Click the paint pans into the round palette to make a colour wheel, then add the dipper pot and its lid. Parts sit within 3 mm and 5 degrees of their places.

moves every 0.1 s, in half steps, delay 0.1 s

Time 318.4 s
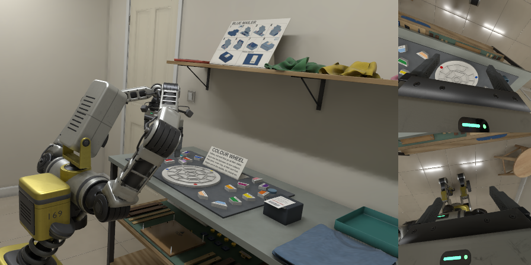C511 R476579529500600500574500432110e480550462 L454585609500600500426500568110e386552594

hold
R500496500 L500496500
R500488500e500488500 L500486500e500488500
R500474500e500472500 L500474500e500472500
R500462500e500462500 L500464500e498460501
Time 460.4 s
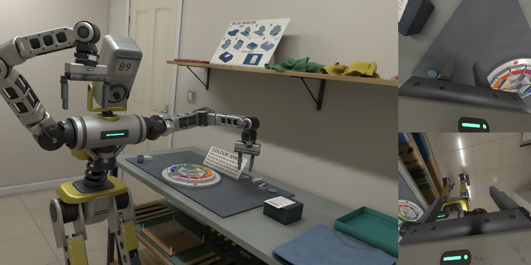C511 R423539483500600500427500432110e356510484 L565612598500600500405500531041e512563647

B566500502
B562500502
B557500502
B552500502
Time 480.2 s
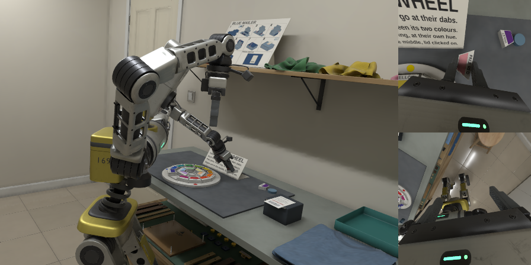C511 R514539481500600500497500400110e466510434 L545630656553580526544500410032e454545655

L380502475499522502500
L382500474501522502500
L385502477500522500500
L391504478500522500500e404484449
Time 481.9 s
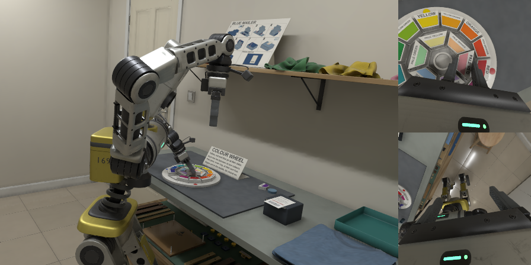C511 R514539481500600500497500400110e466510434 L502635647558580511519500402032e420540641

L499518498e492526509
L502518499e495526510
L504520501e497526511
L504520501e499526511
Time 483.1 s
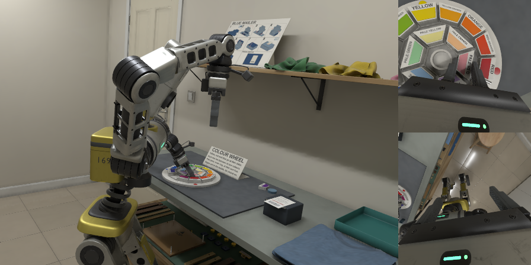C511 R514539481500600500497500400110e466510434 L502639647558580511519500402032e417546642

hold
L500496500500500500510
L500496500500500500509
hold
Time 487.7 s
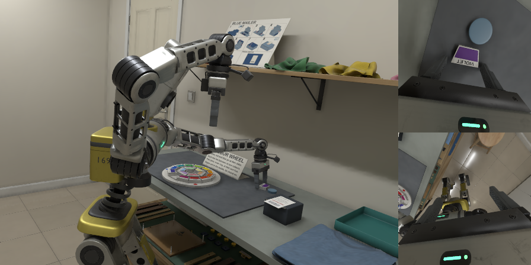C511 R514539481500600500497500400110e466510434 L591645645514599490441500419079e514593630

hold
L500500500500500500460
L500500500500500500460
L500500500500500500460
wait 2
L500498500500500500460
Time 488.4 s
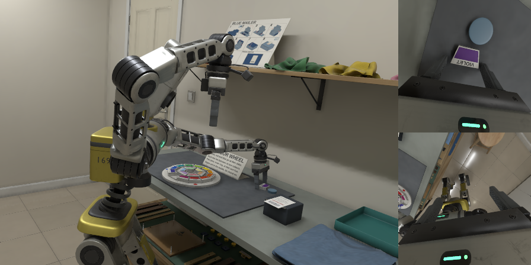C511 R514539481500600500497500400110e466510434 L591645645514599490441500419061e514593630

L500498500500500500490
L500500500499500498490
L500500500499500498490
hold
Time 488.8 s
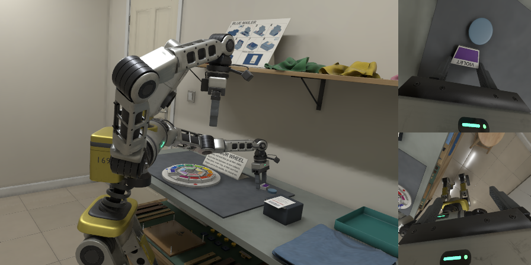C511 R514539481500600500497500400110e466510434 L591645645514598490441500419060e513593631

hold
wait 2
L500476500
L498456501500498500500
L490462495500486500500
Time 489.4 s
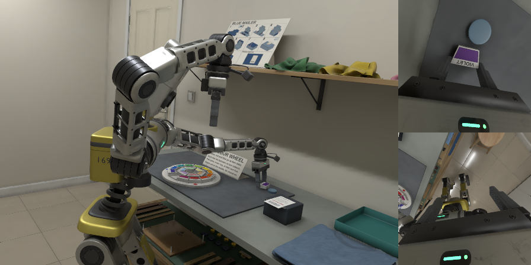C511 R514539481500600500497500400110e466510434 L591640645515598490442500419060e513591632

L480482489501470502500
L470494482501450502500
L459498474500434500500e449538532
L454506472499428498500e447542526
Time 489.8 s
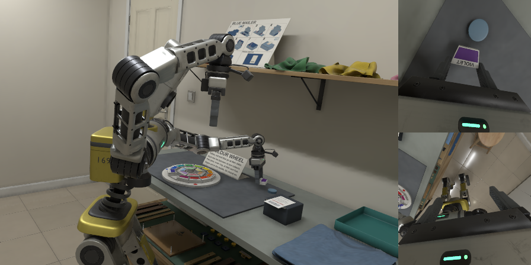C511 R514539481500600500497500400110e466510434 L584638641517598496473501404060e504597638

L457512473498430501500e456530519
L467518478498446501500e470522511
L479524485498464501500e480518504
L490526493500482500500
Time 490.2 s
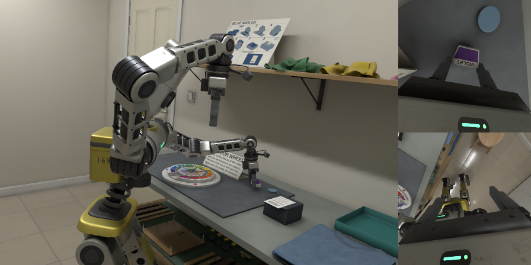C511 R514539481500600500497500400110e466510434 L577642636517598502513500401060e497603641

L498524499
L500516500
hold
hold
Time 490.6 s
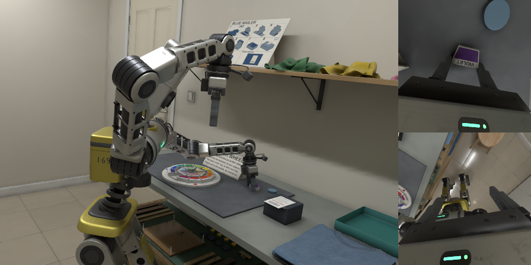C511 R514539481500600500497500400110e466510434 L577645636517598503516500401060e496604641

hold
L500500500500500500513
hold
hold
hold
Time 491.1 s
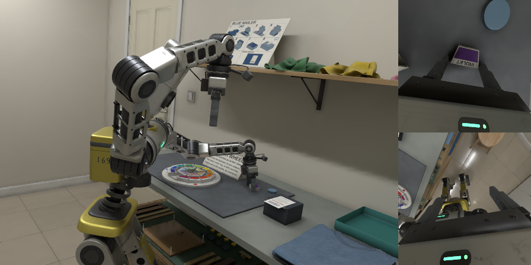C511 R514539481500600500497500400110e466510434 L577645636517598503516500401073e496604641

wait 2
L500478500
L500458500498498501483
L502450501499484502500
L504452501499466504500
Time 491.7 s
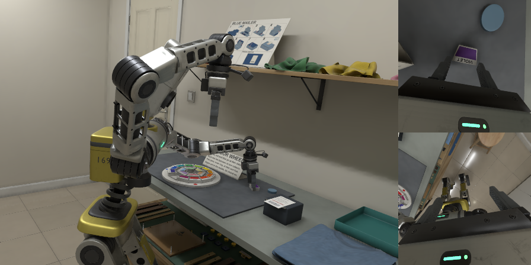C511 R513539481500600500497500400110e466510434 L577638636517599503520500402056e498601641

L506464500498444507500
L506478500496424507500
L506490500496414507500e532488480
L508496500494412508500e529478485
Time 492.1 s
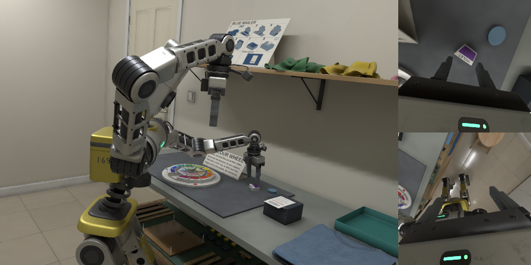C511 R514539481500600500497500400110e466510434 L578632636508599507567500425056e505599637

L509500502492410507500e525478486
L509502502493410504500e522492481
L507510502492414502500
L508518500492422500500
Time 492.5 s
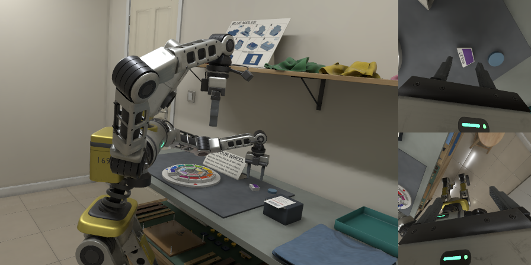C511 R514539481500600500497500400110e466510434 L580633637501600504598500482056e510597633

L506526500494440500500
L504530501496460499500
L501520502498478501500
hold
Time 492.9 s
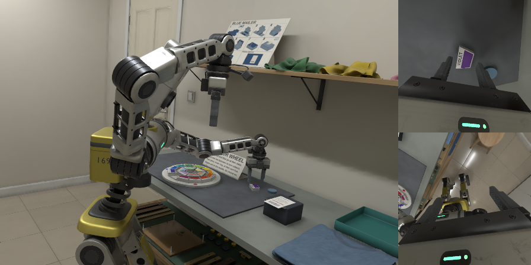C511 R514539481500600500497500400110e466510434 L581638637500600500599500516056e510598631

hold
hold
L502514499
L502528499499502498500
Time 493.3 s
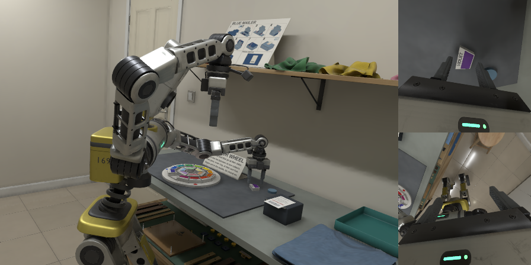C511 R513539481500600500497500400110e466510434 L581639637500600500599500516056e510599631

L499530498
L500518500
L500508500
hold
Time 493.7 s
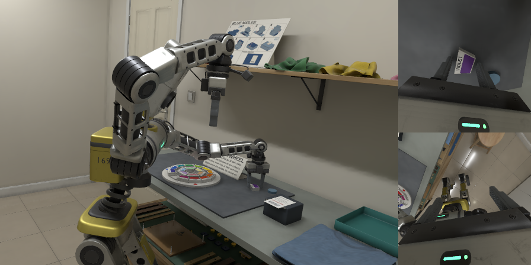C511 R514539481500600500497500400110e466510434 L581644637500600500599500515056e510601631

hold
L500500500500500500460
L500500500500500500460
L500500500500500500460
L500500500500500500490
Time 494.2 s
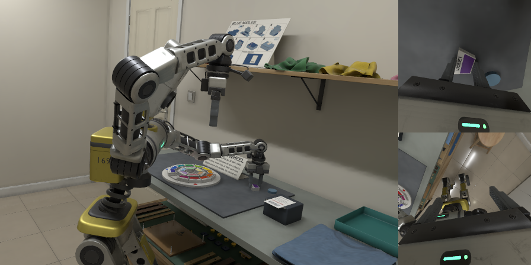C511 R514539481500600500497500400110e466510434 L581644637500600500599500515037e510601631

L500500500500500500490
L500500500500500500490
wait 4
L500476500
L496454501
L478446502500496500500
L455454503500492500500e462484547
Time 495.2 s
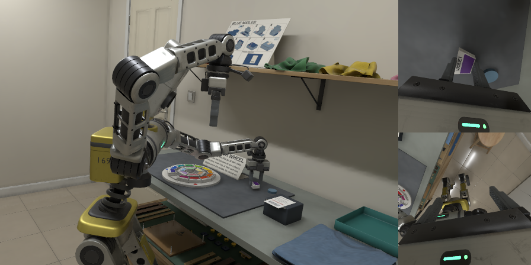C511 R514539481500600500497500400110e466510434 L580638637501600500599499516037e509599633

L423466506500488500500e428476575
L396478507498484501500e401466587
L379490506499482502500e386462581
L375500507499480502500e380454568
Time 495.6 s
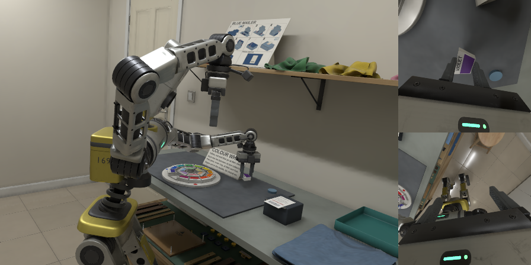C511 R514539481500600500497500400110e466510434 L562631638501600501597498526037e489592650

L377502507498480501500e378426559
L381500508498482501500e382386545
L383500505499482502500e392352523
L385500505498482501500e408344498
